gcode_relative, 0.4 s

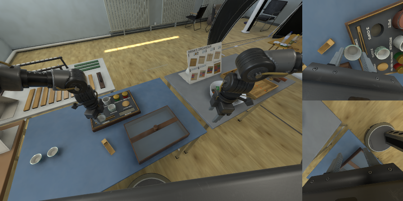R 400 -360 222, 0 0 -100, -98 22 0, 64. L 510 258 120, -1 -1 -100, 98 -21 -1, 53. Base. Camera 127 -9 694, 65 -7 -76, -11 -99 0

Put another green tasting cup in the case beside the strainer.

T2 G91 G1 X71.7 Y41.6 Z-11.7 A0.3 B-0.2 C-0.5 S47.9
